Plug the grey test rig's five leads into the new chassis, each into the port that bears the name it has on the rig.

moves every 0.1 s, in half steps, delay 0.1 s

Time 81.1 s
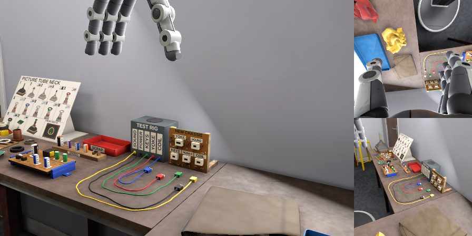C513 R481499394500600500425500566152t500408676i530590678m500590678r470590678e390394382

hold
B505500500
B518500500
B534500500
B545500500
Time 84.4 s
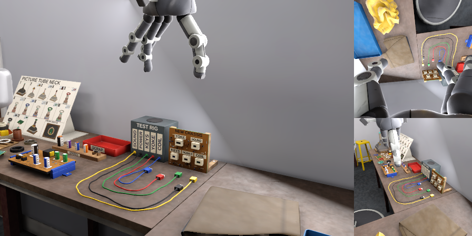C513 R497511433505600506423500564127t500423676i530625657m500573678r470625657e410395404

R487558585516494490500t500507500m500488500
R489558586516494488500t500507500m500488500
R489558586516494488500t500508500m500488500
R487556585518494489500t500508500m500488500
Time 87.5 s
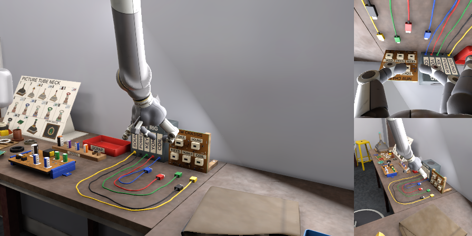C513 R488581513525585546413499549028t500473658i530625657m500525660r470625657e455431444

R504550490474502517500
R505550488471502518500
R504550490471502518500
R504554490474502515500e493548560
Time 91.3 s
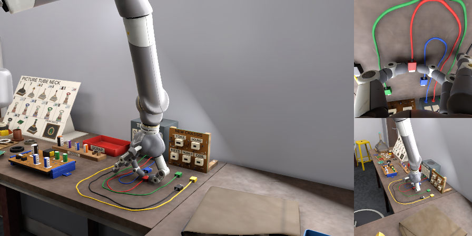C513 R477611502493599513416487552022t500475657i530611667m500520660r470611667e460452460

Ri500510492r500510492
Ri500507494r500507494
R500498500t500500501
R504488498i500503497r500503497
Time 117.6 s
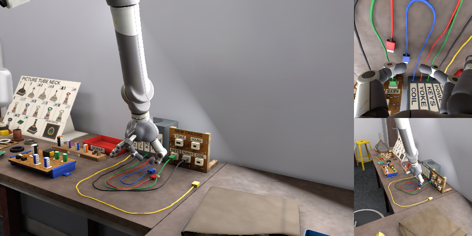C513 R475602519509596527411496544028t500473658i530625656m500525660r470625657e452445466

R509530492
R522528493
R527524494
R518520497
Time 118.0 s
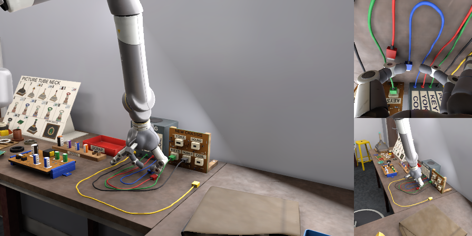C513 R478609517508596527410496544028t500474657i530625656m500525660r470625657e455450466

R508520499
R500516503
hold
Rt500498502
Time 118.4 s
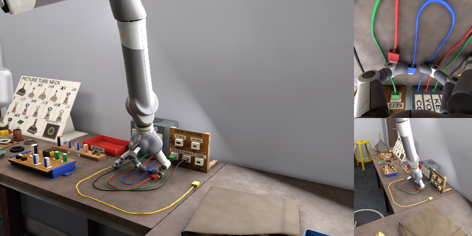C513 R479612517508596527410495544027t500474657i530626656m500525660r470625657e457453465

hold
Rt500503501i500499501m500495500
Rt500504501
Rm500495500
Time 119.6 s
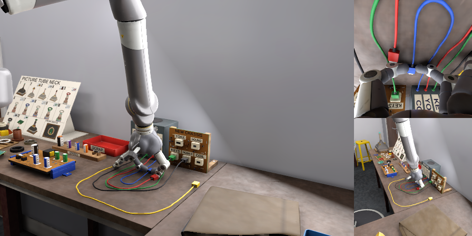C513 R479612517508596527410495544014t500478657i530625657m500516659r470618662e457453465

Ri500493506r500492506
Rt500519489i500493506m500471481r500492505
R500492500r500492505
R500476500i500493506r500492505
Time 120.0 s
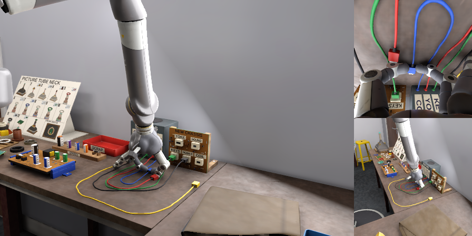C513 R479611517507596527410495544013t500479658i530623658m500516660r470608670e457453465

R502452501i500492506r500492505
R502432501500500500500t500516491i500492506m500474484r500493504
R513428498t500513493i500492506m500479488
R529440491499498502500t500510495i500492505m500483492r500497501
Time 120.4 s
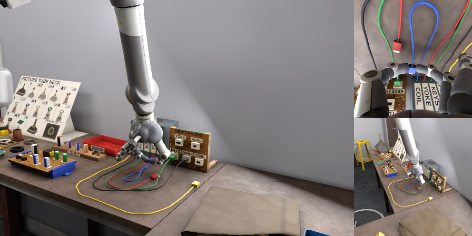C513 R480600517508596527410495544013t500479658i530613666m500516660r470599675e455445462

R554464486499496504500t500512494i500492505m500481490e518488455
R575484483499494504500t500514493i500492505m500478487r500499500e536514449
R591498478499496504500t500516491i500492505m500475484r500498501e547534446
R597502473500496503500t500517490i500493504m500473482r500498501e546540447
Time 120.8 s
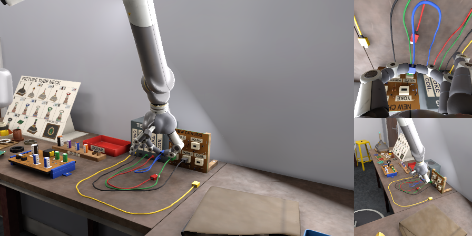C513 R493593513505596526409494541014t500479658i530604672m500516660r470597676e458442453

R593504475500496503500t500519489i500497502m500470480e538542456
R584504480500498503500i500499500e532540467
R560504486
R538502490t500516491i500499500m500474484r500498500
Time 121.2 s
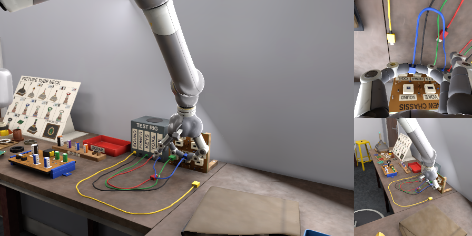C513 R512594508502597526408491539013t500479658i530599675m500516660r470595677e467451443

R517500496t500513493i500496501m500478488
Rt500510495i500495502m500483491r500497501
Rt500509495i500495502m500485492r500499500
Ri500498501r500501500
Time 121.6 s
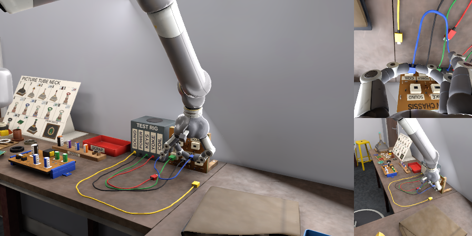C513 R516594507502596526408491539014t500479658i530595676m500516660r470593677e468453442

Ri500509496r500509496
Ri500518490r500518491
Ri500518490r500518490
Ri500517489r500517489
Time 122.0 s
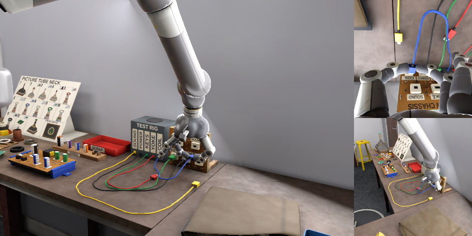C513 R516594507502596526408492539014t500479658i530606671m500516660r470605671e468453442

Ri500516488r500516488
Ri500513489r500514489
hold
hold
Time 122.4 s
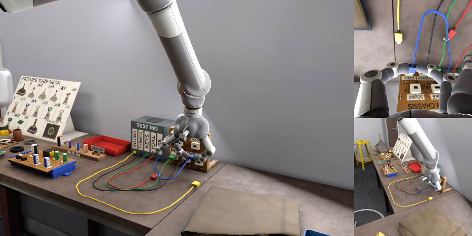C513 R516594507502596526408492539014t500479658i530623659m500516660r470622659e468453442

hold
hold
R502514504
R505528507
R507536514
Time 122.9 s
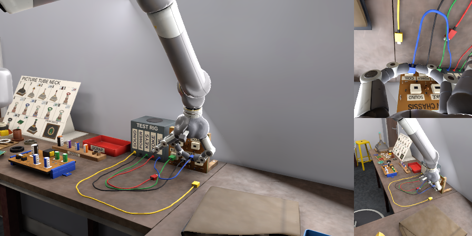C513 R516595507502596526408492539014t500479658i530626655m500516660r470626656e469454442

R510536519
R511524520
R510510516
R505502510
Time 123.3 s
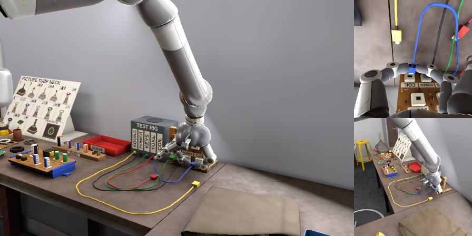C513 R518602511502596526408491539014t500479658i530626655m500516660r470626656e470462445

hold
hold
hold
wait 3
R503498503500500497500
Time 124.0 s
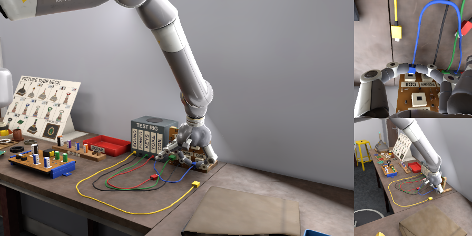C513 R519602512502596526408492539014t500479658i530626655m500516660r470626656e470463446

R505496507497500495500
R503498508
R505500510
R505500507
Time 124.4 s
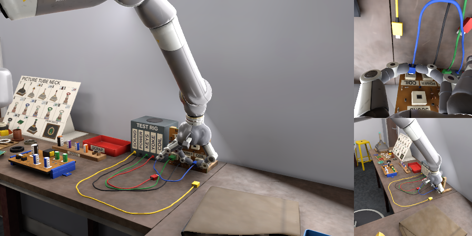C513 R519602514505597525408494539014t500479658i530626655m500516660r470626656e469462448

R503500505
R502500507
R503500508
hold
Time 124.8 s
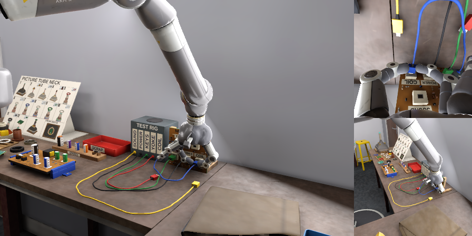C513 R520602515505597525408494540014t500479658i530626655m500516660r470626656e469464449

hold
R505500510
R508500515
R508500518
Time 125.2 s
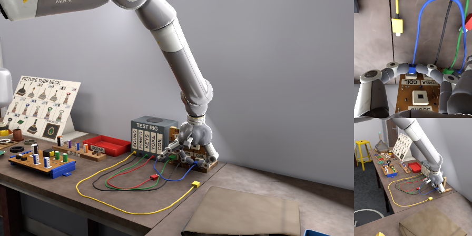C513 R520602515504597525408494540014t500479657i530626655m500516660r470626656e469464450

R510500519
R509502521
R507502522
hold
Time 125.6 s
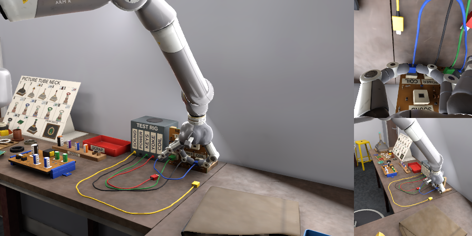C513 R521602516505597525408494540014t500480657i530626655m500517659r470626656e469465450

R504502522
hold
hold
hold
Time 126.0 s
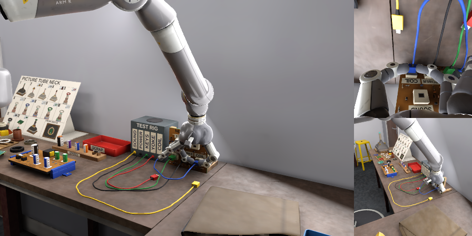C513 R521602516505597525408494540014t500479657i530626655m500516659r470626656e469465450

hold
R503504521
hold
R502504523
hold
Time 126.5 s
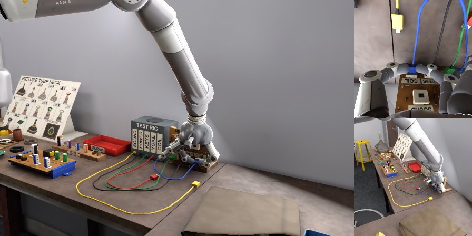C513 R521602516505597525408494540014t500479657i530626655m500516659r470626656e469465450

Rr500501499
Rr500504496
hold
R501504520t500507497m500488495r500502498
R498504511t500502499m500496498r500499501
R493504505t500499500m500501500r500497503
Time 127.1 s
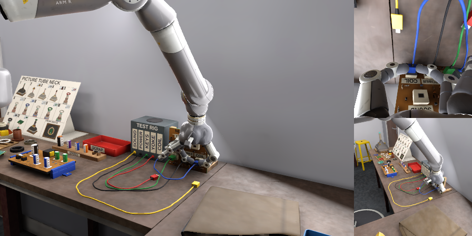C513 R521602516505597525408494540014t500479657i530626655m500516659r470629653e469465451

R495504503t500498500m500502500
R499500502t500497500m500503500
R502500501t500496500m500504500
R503496497t500495501i500499501m500506500r500499501
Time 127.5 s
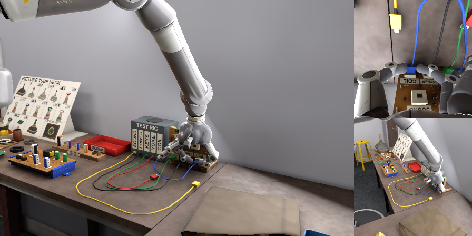C513 R520602517505597525408494539020t500475657i530626655m500519659r470627655e469464450

R498486487t500497501
R493476478t500500501m500504501r500498501
R495478466497502500500i500499501
R500488452492502503500
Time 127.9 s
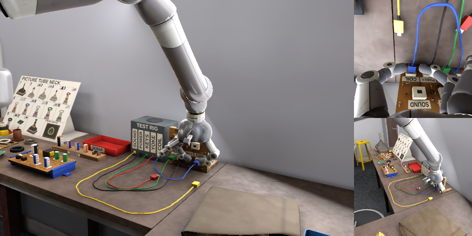C513 R520600514505597525408494539028t500472658i530625656m500524660r470625656e469461448

R501500432485502505500r500501500
R503510420480502504500
R501510435486502504500
R501506456492502503500
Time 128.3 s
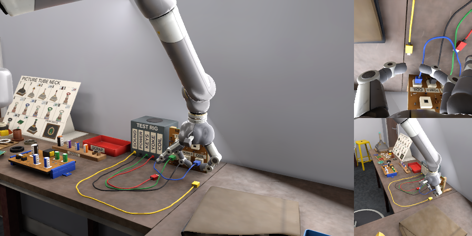C513 R520599498502599514409496542028t500473658i530625657m500525660r470625656e468457446

R501504477
hold
hold
hold
